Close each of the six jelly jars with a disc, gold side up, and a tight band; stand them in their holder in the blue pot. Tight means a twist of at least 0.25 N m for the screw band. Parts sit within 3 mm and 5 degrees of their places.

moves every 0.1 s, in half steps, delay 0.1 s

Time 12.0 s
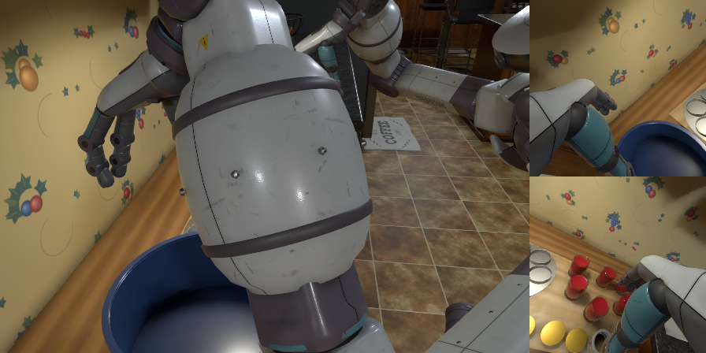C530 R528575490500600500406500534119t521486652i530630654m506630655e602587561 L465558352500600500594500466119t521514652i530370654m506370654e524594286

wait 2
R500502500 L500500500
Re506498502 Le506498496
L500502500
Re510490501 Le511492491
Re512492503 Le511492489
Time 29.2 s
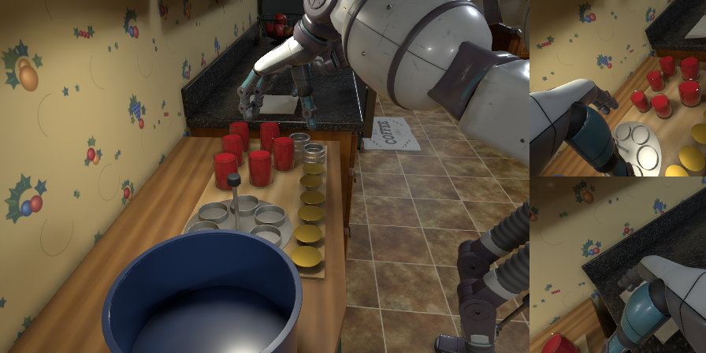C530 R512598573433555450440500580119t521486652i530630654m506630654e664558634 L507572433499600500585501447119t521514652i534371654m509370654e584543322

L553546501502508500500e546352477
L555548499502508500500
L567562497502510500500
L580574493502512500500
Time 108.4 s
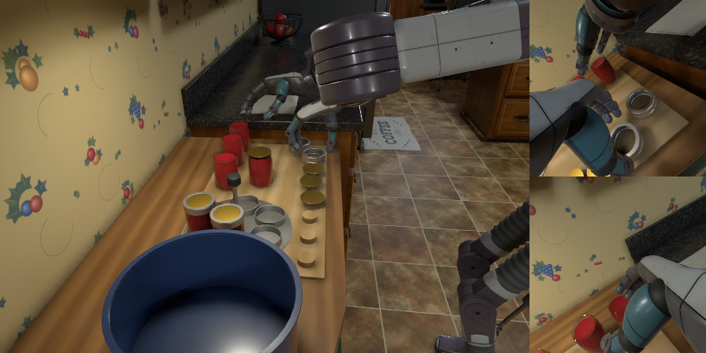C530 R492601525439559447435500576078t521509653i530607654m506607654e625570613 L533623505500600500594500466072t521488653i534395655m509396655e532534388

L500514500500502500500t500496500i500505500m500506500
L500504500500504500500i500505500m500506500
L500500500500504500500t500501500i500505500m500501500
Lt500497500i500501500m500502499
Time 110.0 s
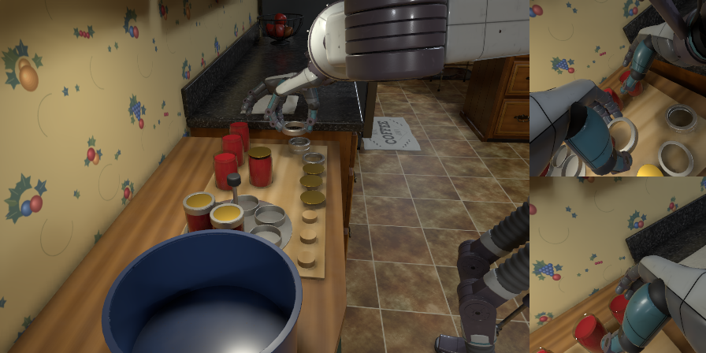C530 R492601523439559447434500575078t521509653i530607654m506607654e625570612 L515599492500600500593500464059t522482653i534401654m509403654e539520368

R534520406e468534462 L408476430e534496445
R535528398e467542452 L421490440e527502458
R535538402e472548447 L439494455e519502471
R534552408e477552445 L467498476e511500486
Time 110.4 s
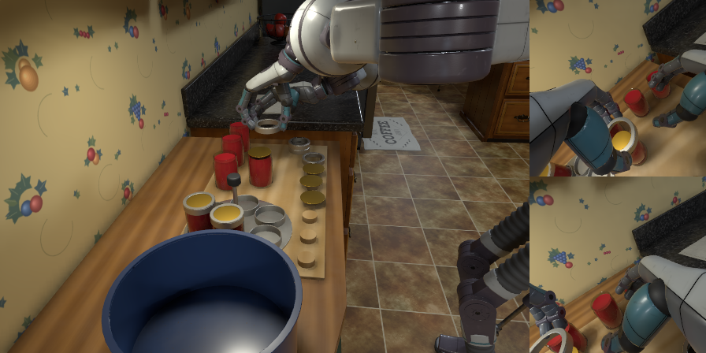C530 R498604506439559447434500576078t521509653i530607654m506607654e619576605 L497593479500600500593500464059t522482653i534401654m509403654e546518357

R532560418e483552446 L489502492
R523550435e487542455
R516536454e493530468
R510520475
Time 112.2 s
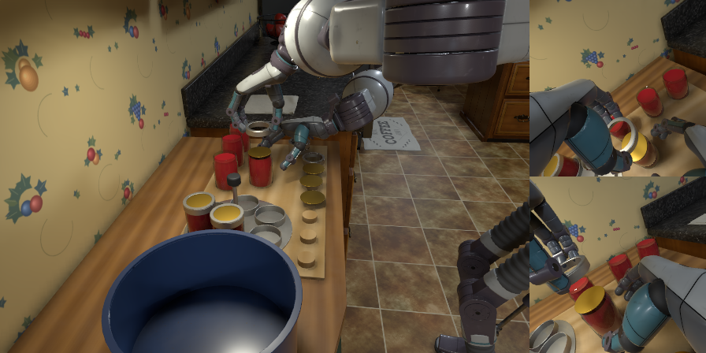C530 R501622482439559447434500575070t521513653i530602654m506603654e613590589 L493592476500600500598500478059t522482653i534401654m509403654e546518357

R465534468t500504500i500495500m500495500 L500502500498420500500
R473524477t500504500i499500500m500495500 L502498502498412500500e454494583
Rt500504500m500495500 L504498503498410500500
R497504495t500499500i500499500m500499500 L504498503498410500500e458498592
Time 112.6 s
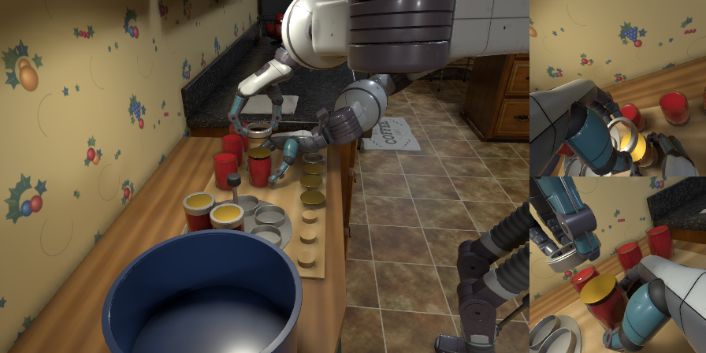C530 R495628476439559447434500575062t521516653i530600655m506598655e608593581 L493593475500600502594499533059t522482653i534401654m509403654e539517369

Rt501511499i500492499m500496499 L504502501496410499500e462494593
Rt501523497i500485498m500492498 L502500502496410497500e468464596
Rt502531494i500480497m500489497 L502500502496416497500e476438593
R500498500 L502498502496424499500e486426585
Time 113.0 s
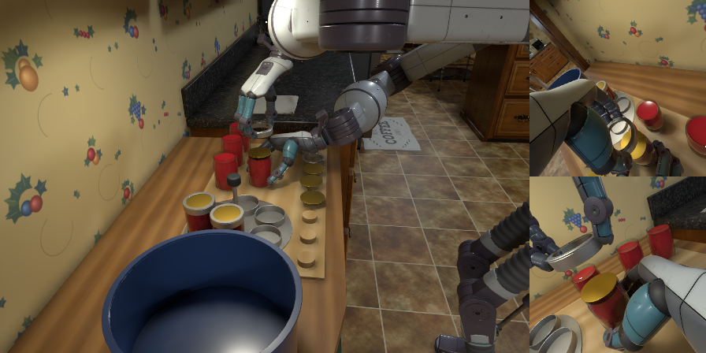C530 R495628476439559447434500575059t522518653i530598654m506598654e608593580 L494593476500600502557498582059t522482653i534401654m509403654e532515386

R498486500500500498500t502531494i499479497m500487498 L502496500496438499500e493438568
R498472500 L500496500498454498500e496460548
R500462498500500498500i500480497 L500498500498476498500
R500462500500500498500
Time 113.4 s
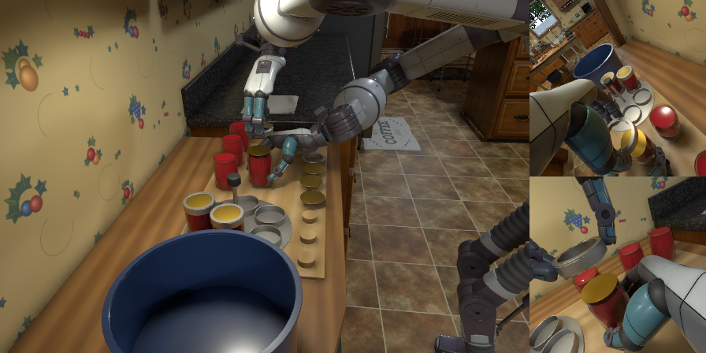C530 R494625476440559447434501575058t521518653i529597654m505597655e607592580 L494593476500600501520499598059t522482653i534401654m509403654e531504399

R502474500
hold
hold
hold
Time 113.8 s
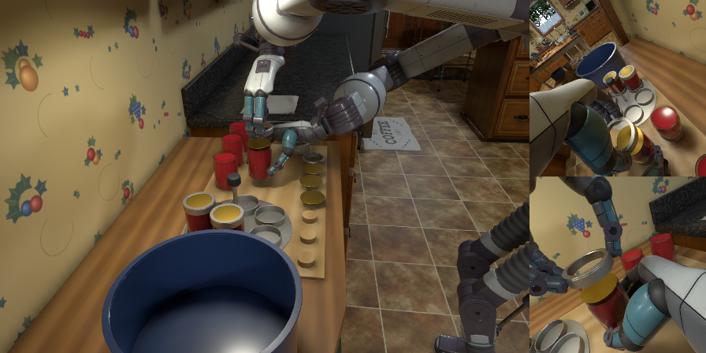C530 R495621476440560447434501575058t521518653i530597654m505597655e606590581 L494593476500600500519500598059t522482653i534401654m509403654e530503400

L494516497
L493532495500500498500e497510504
L495540495
L498532498
L500524500
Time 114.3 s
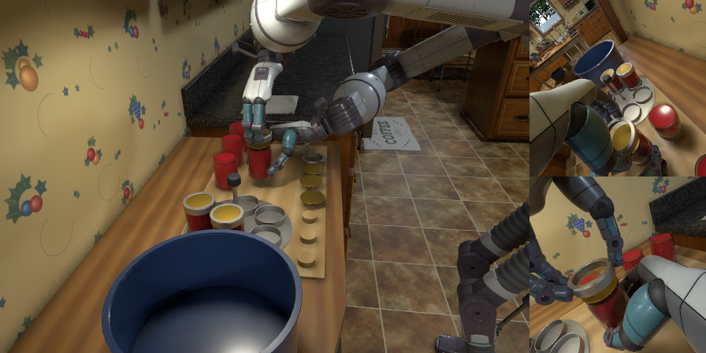C530 R494621476440560447434501575058t521518653i530597654m505597655e606590581 L493598475501600500519500598059t522482653i534401654m509403654e530505401

L500518500
L500512500
L502510500
L500506500
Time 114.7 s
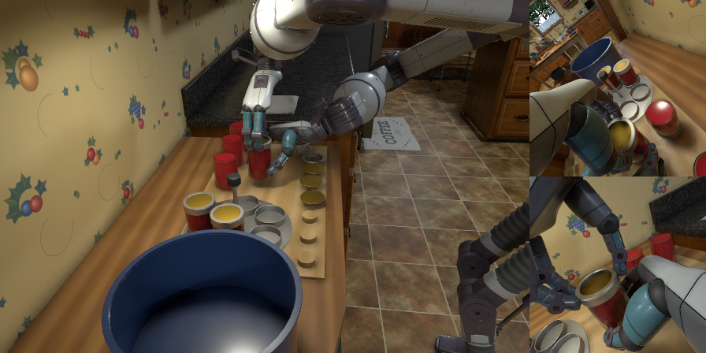C530 R494621476440560447434501575058t521518653i530597654m505597655e606590581 L493602475501600500520500598059t522482653i534401654m509403654e529507402

hold
hold
hold
L502504498500522500500
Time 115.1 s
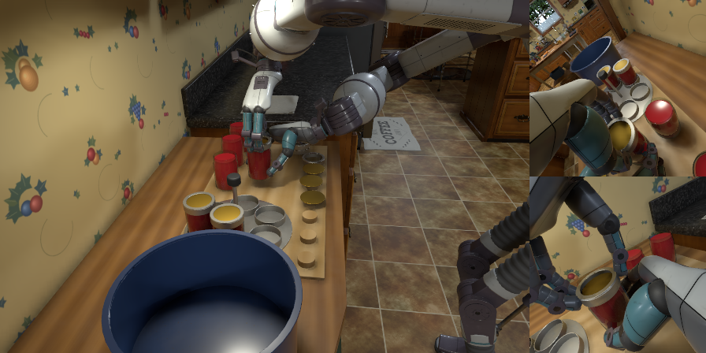C530 R494622476440560447434501575058t520518653i530597654m505597655e606590581 L493602475501600500519499598059t521482653i534401654m509403654e529507402

L500504498500548500500e508484475
L500504498500580500500
Rt505532494m501488497 L498502500502602502500e522480429
Re495494503 L500504498502614502500e529484410
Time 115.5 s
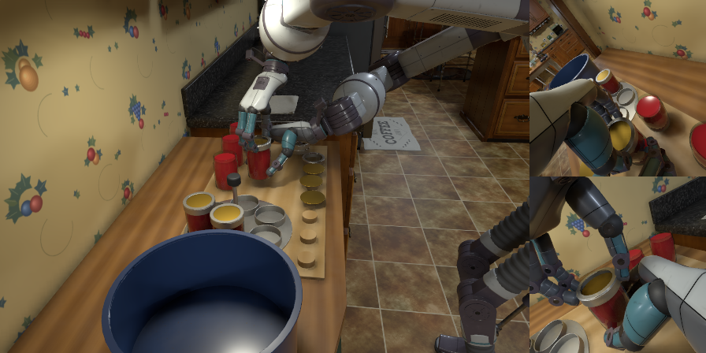C530 R494622476440560447434501576058t520518653i529597655m505597655e606590581 L492602475502600500556499583059t521482653i534402654m509403654e531505397

L498504498502616502500
L498500500502616502500e545496388
L500506500502616500500
L500504502504612503500e549510399
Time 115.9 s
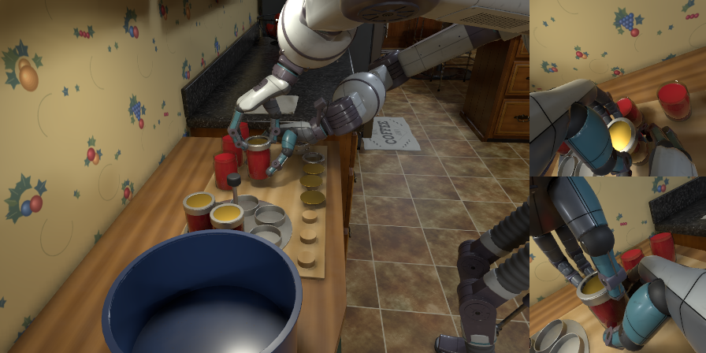C530 R494622476440560447435501576058t522519653i529598655m505597655e606589581 L492602475502600498598499517059t521482653i534402654m509403654e537503378

L500506500506606503500
L500504502506592501500e537510435
L498500502504576501500
L500502502504566501500e515480480
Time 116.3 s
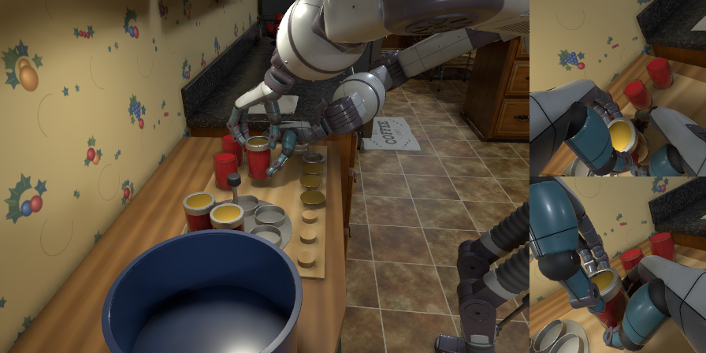C530 R494622476440560447435501576058t522519653i529598655m505597655e606590581 L492603476501600499587498450059t521483653i534402654m509404654e546504361

Rt502531494e498496500 L502504502504562501500t501480497m500509498e511472494
L500502502504556501500
L500504502504550501500
L500502502504548501500e500526490
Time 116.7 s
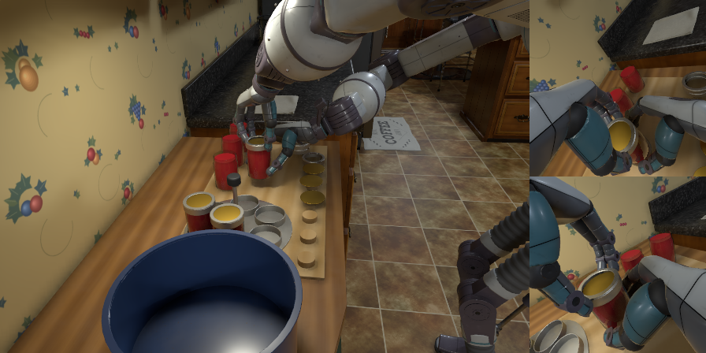C530 R494622476440560447435501576058t521519653i529598655m505597655e606589581 L492603476501600499559499420059t521483653i534403654m509404654e548499360

Re500500502 L498502502502546500500e499554482
L500504500502548500500e497576479
L500502502504554501500e494582487
L502502502504560501500e490582496
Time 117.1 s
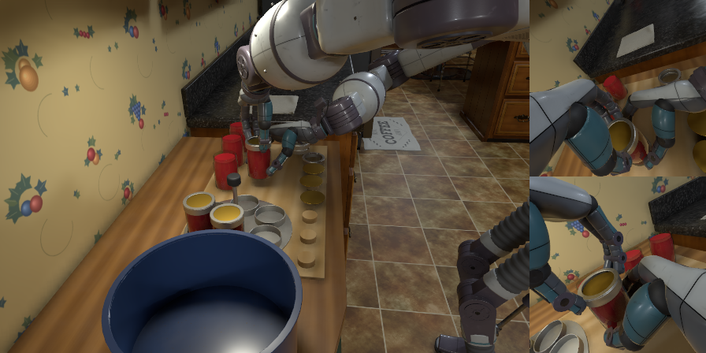C530 R494621476440560447435501576058t521519653i529598655m505597655e606589581 L492603476500600499530499405059t521483653i534403654m509404654e548507357

L502502502504562499500
L502502502502568498500
L501502504502578500500
L503504505502588500500e462530560
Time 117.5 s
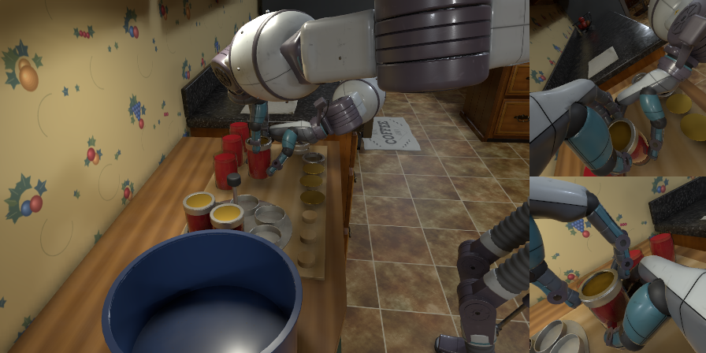C530 R494621476440560447435501576058t521519653i529598655m505597655e606589581 L492603476500600500485500401059t521483653i534403654m509404654e545520359

L503504505502600498500
L503502505500610498500e449514601
L503502505500616500500
L503502505500618500500e455502614
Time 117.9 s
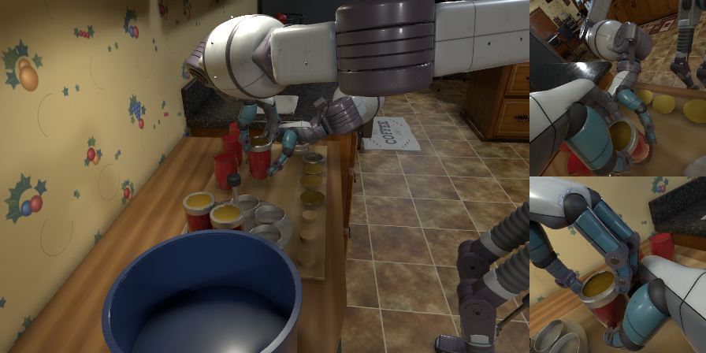C530 R494621476440560447435501576058t520519653i529597655m505597655e606590581 L493603476500600501424501435059t521483653i534403654m509404654e537525373

L506504503498618500500e461492613
L504502501498616500500e468478606
L504500501498598500500
Rt505531494 L504502501496576499500
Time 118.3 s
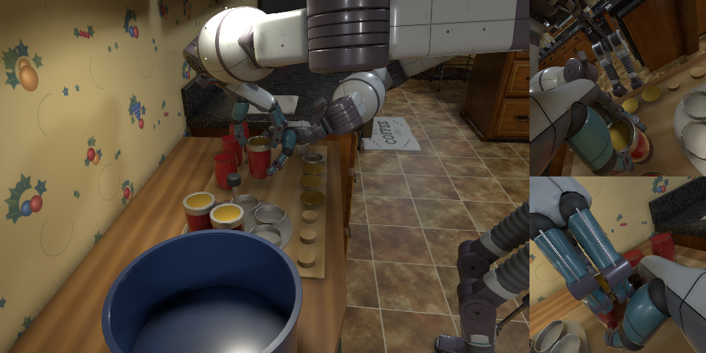C530 R494621476440560447434501576058t520519653i529597655m505597655e606589581 L493603476501600503400500510059t522483653i534403654m509404654e530524393

L502502500496544499500e492492535
L502500500498520500500
hold
hold
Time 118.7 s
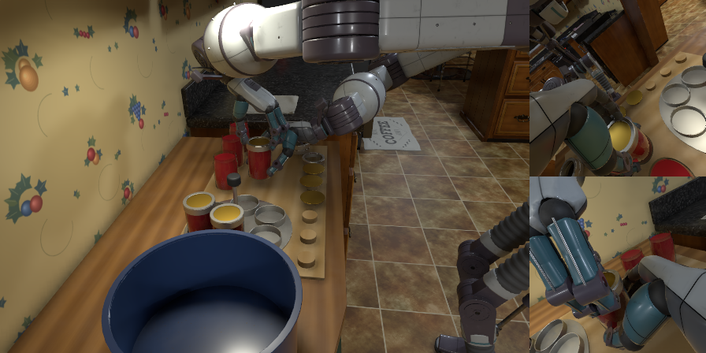C530 R495622476440560447434501575058t521518653i530597655m505597655e606590581 L493603476501600502407501536059t522483653i534403654m509404654e528522401

L502502500498502500500t500483498i499507499m500507498
L502502500498504500500t500493500i500503500m500503500
L502502502500506500500t500501500i500499500m500499500
L502500500500502500500
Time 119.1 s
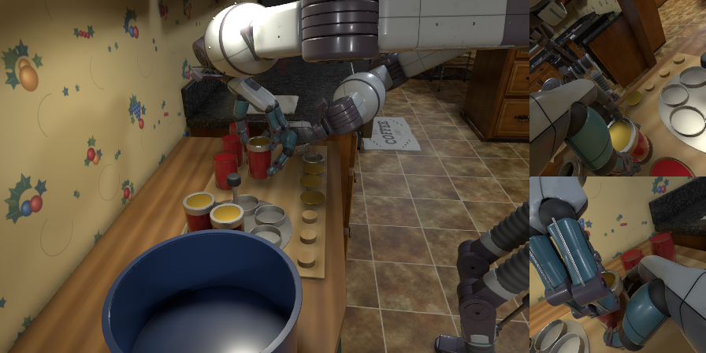C530 R495622476440560447434501575058t521518653i530597655m505597655e606590581 L493603476501600501407501538061t522484653i534402654m509403655e528522401

L502496500500482500500i500499500m500499500
L500490500500454500500t499500500i500499500m500499500
L498486500500422500500t500501500i500498500m500497500e513502449
L498484500500400498500t500505500i500494500m500493500e520498426
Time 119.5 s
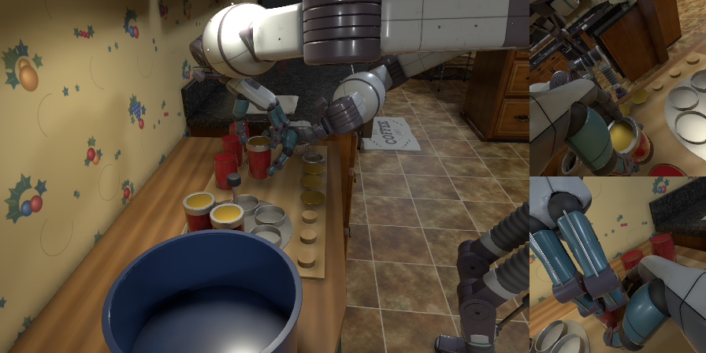C530 R495621476440560447434501575058t521518653i530597655m505597655e606590581 L493602476501600500402501519064t521486653i534401654m509402655e528522399

L498488500502388498500t501508500i500492500m500491500e528498407
L500494500502384498500t501506500i500494500e536502394
L498496498502384498500t500502500
L498496498502384500500t500499500e549492389
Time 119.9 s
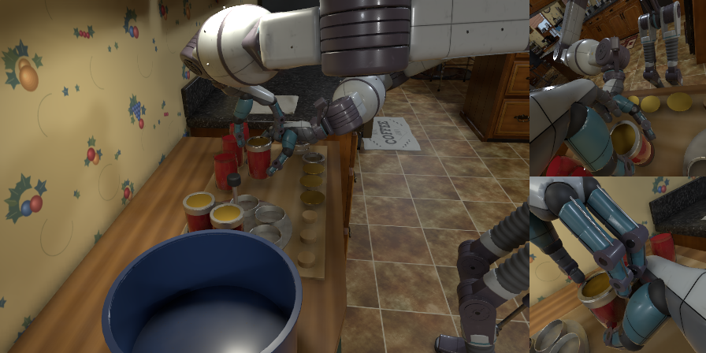C530 R494621476440560447434501575058t522518653i530597655m505597655e606589581 L493601476501600499417500444079t522493653i534393654m509393655e533522383

L498500498504390501500
L498496500504396501500e552478409
L498496500504410501500
L500494500504424501500e535466451
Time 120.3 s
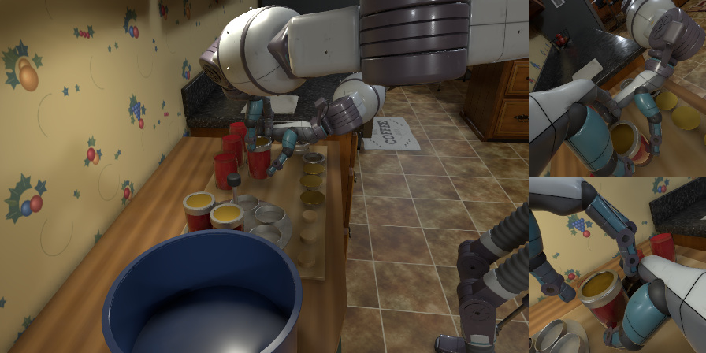C530 R494621476440560447434501575058t522518653i530597655m505597655e606590581 L492601476501600499478499403079t522492653i534393654m509393655e542520364

L502500500504434501500
L500498500502438502500
L500498498502442502500
L500498498502444502500
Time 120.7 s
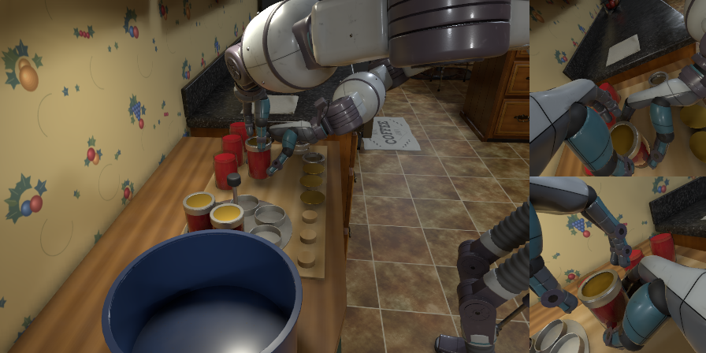C530 R494621476440560447434501575058t522518653i530597655m505597655e606589581 L492601476501600500524499403079t522492653i534393654m509393655e547513356

L500498498500446502500e510494488
L500498500500448502500
L500500500500444502500
L500496500500440502500
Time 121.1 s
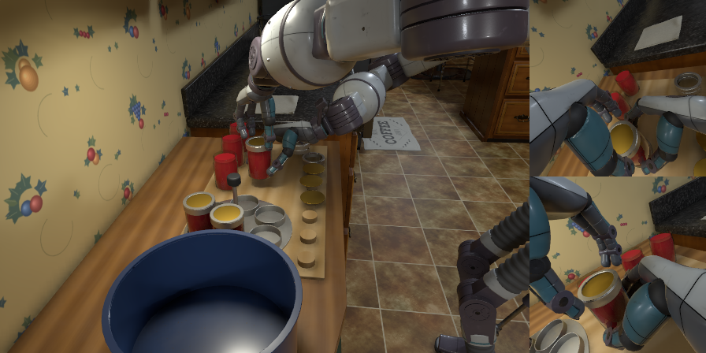C530 R495622476440560447434501575058t522518653i530597655m505597655e606589581 L492601476501600500558499419079t522492653i534393654m509393655e549510354

L500498500500438502500
L500496500500436502500
L500498500498426502500
L500498500498414502500e464498555
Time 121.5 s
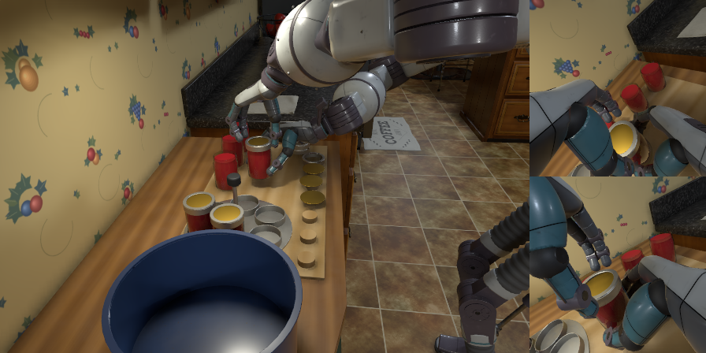C530 R495621476440560447434501575058t522518653i530597655m505597655e606589581 L492601475501600501588499452079t522492653i534393654m509393655e548511355

L500500498498400500500e455488576
L502498500498392500500
L502498500496386499500e445490610
L504500501494386499500
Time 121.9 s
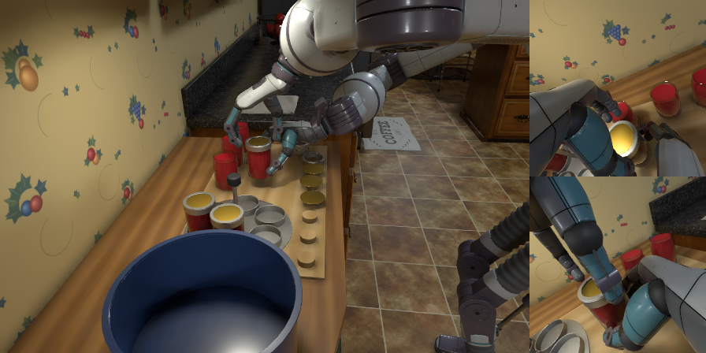C530 R494621476440560447434501575058t522518653i530597655m505597655e605590581 L492600475502600502598498520079t522492653i534393654m509393655e540511368

Rt502532494i499480497m501488497 L504498501494400499500e458498605
L504500501494422499500
L502498500494450499500
hold
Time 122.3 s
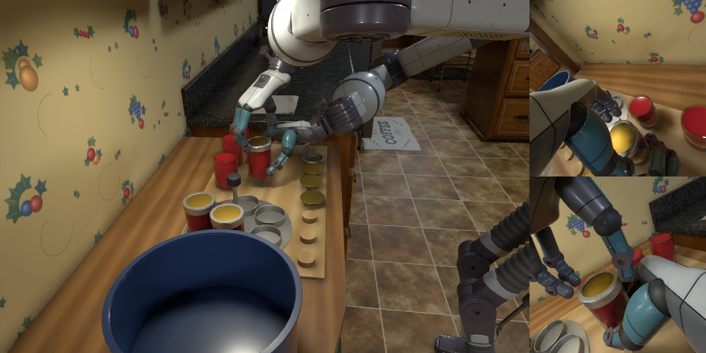C530 R494621476440560447434501575058t521518653i529597655m506597655e606589581 L492600475501600502566498575079t522492653i534393654m509393655e533511386

L502498500496494499500
hold
Lt500498500i500501500
L500506500t500495500i500504500m500504500
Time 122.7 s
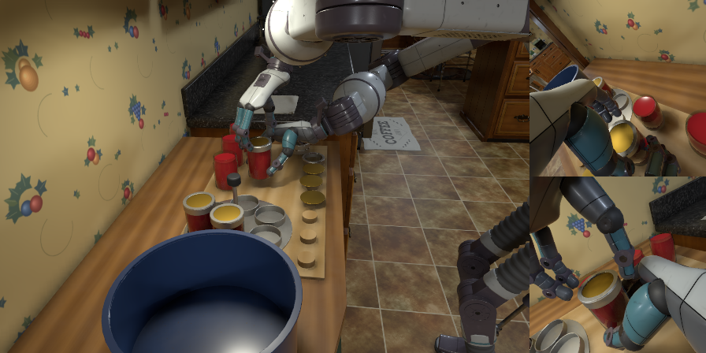C530 R494621476440560447434501575058t521518653i529597655m506597655e606589581 L493600475501600500562499579079t522492653i534393654m509393655e532512390

L500516500t500492500i500508500m500507500
L500518498500502500500t500490500i500510500m500510500
L500510500500504500500t500489500i500511500m500511500
L500500500500516500500t499500500i500499500m500499500
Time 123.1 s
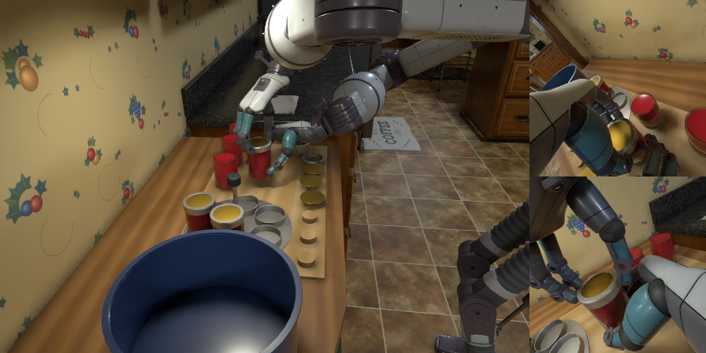C530 R494622476440560447434501575058t521518653i529597655m506597655e606589581 L492603475501600500562500578062t522484653i534401654m509401655e531513391

L500500500502532500500t500489499i499503500m500502499
L500500500502558500500t501477497i499509499m500508498e518488450
L500500500502584500500t502471495i499514498m500513497
L500500500502602502500e540490403
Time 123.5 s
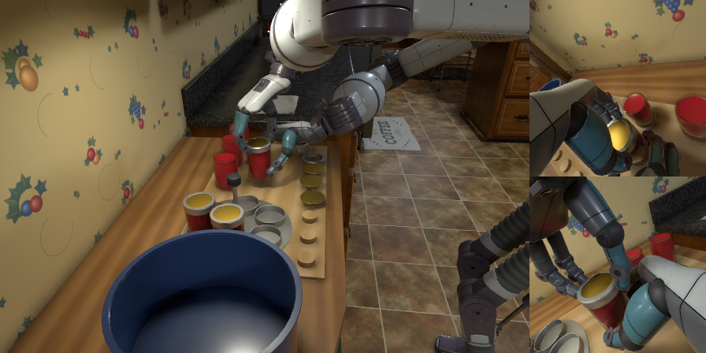C530 R494622476440560447434501575058t521518653i529597655m506597655e606589581 L492603475502600499582499557060t522482653i534402655m509401654e533512385

L500502500504612503500t502470495i499516498m500516497
L500500500504612501500e554502393
L500498500504606501500
L500498502504596503500t503469494
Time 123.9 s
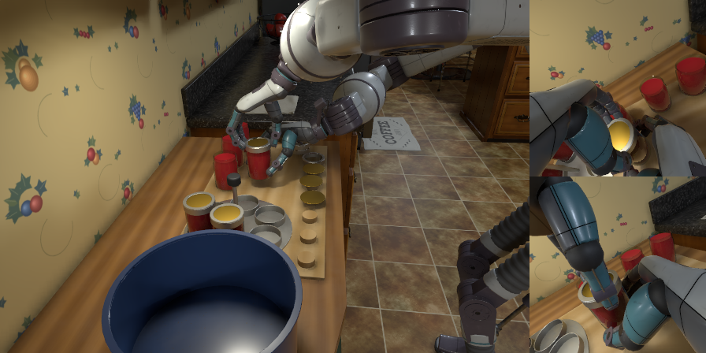C530 R494622476440560447434501576058t521519654i529597655m506597655e606589581 L492603476501600498599498484059t521482653i534404654m509403655e541511367

L502502502506582501500e533502451
L500500502504572501500e523480469
L500500502504566499500
L500498502504562499500
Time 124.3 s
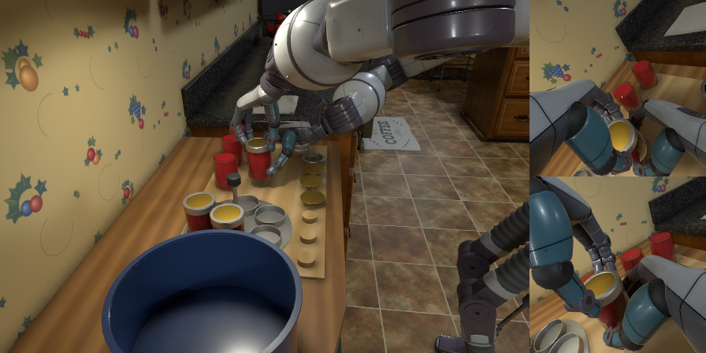C530 R494622476440560447435501576058t522519654i529598655m505597655e606590581 L493604476500600498575499433059t521483653i534404655m509403655e547510357

L500502500504556499500
L498500500504554501500e501520494
L498500502502552500500e499538492
L500500502502554500500e494558497
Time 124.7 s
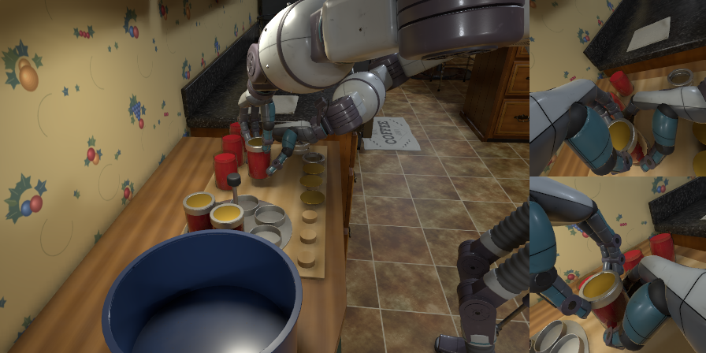C530 R494621476440560447435501576058t521519654i529598655m505597655e606589581 L493603476500600499543499410059t522483653i534404655m509403655e549510355

L502500502502560498500e492572501
L502500502504564499500
L502500502504566499500
L501498504502576500500
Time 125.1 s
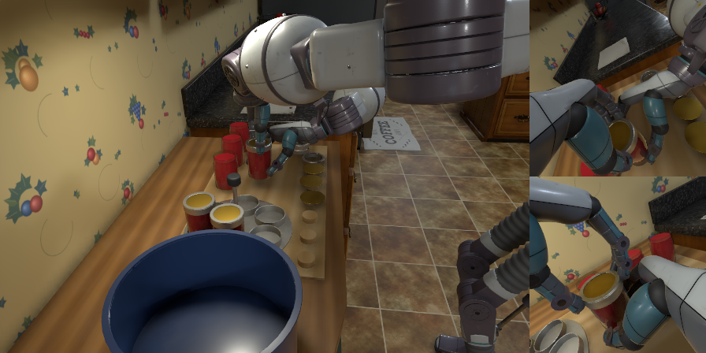C530 R494622476440560447435501576058t521519654i529598655m505597655e606590581 L493604476500600500503500400059t522483653i534404655m509403655e547522355

L503500505502588500500
L503502505502596498500
L502502502500602498500e450518591
L504500503500598498500
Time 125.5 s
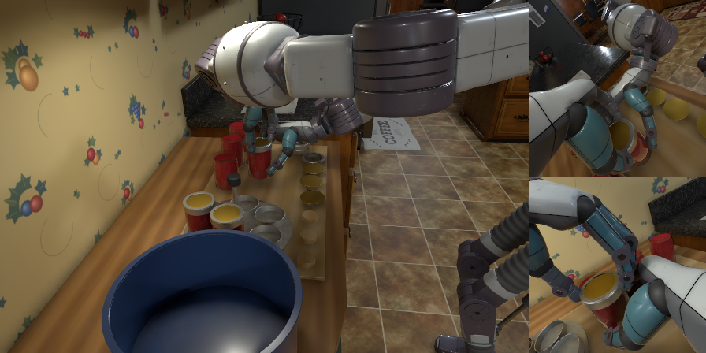C530 R495621476440560447435501576058t521519654i529597655m505597655e606590581 L493604476499600501445501417059t522483653i534404655m509403655e541529365

L504500503500580498500
L506502503498558498500t496468494m500512497e476502561
L504500501498532498500t492468494m500510497
Rt499534493i501482497m501491499 Lt489468494
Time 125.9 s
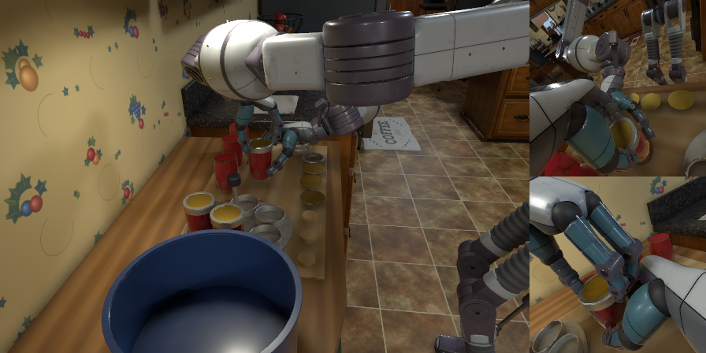C530 R495622476439560448436501577058t524517654i528596654m505594654e606590581 L493604476500600501412501452058t532483653i533403655m508406655e534530380

hold
Lt487468494
R498498500t498521497i500489499m501495499 L504500501500506498500
Rt500503500i500498500m500499500 L504500501500508498500t486468494m502510497
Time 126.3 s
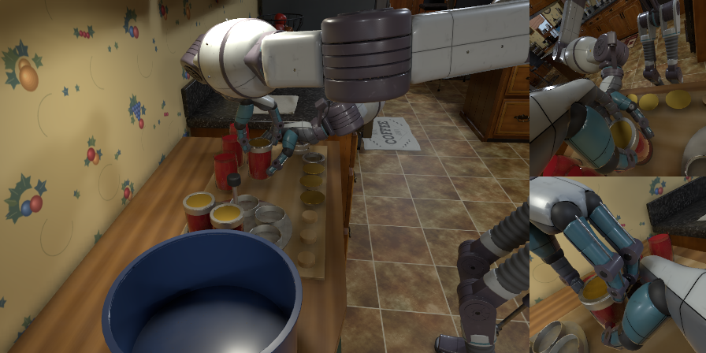C530 R495622476439560449436501577058t524517654i529596654m505594654e605590580 L493604476500600501412501453058t530483653i533403655m507405655e534530381

R498498500500494500500t500499500i500501500m500501500 L504500501500510498500
L502498502500512498500
Rt499500500i500501500m500501500 L500498502502510500500t499470494m500516496
Rt499500500i500501500 L502496502502508500500
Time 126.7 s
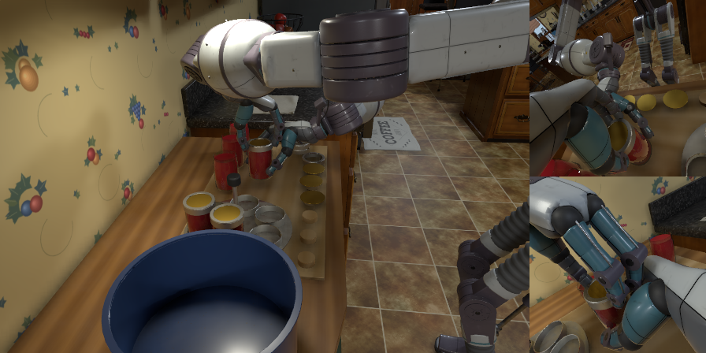C530 R494621476440560448435501576062t525515654i528598655m505597654e605589581 L493604476501600501409501458058t516481653i535404655m509401655e533530383

R509492506t500496500i500503500m500503500 L505488497500502500500t504470494i498513498
R525474520t499494499i501508500m501508500 L509470485500488500500
R537456547t498494499i501510500m501511500e526482553 L516460464500470500500t505470495
R538440573t498497499i501505500m501507500e536466575 L532470430502456500500e551484391
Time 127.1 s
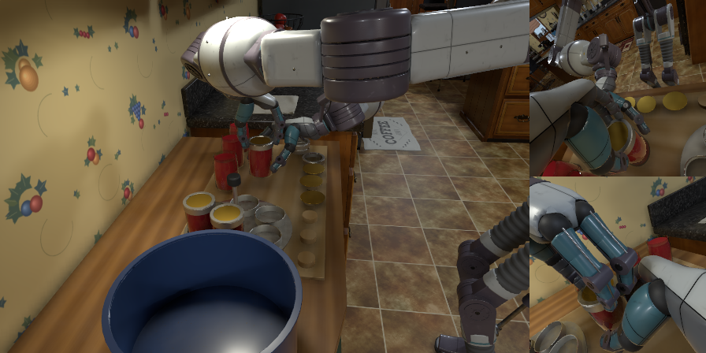C530 R497618479440560447434501575073t524510654i529604655m506602654e607589583 L494601474501600501411501454058t516481653i535404655m509401655e534529381

R527432594e540454586 L544486404502450500500t506470495i498514498e571490364
R503436606t499501500e543446584 L545494390502446498500e589494357
R483446613500500500500e542446578 L537498389502444498500e595500366
R468454618500500502500e543446570 L523502386502442498500e602500377
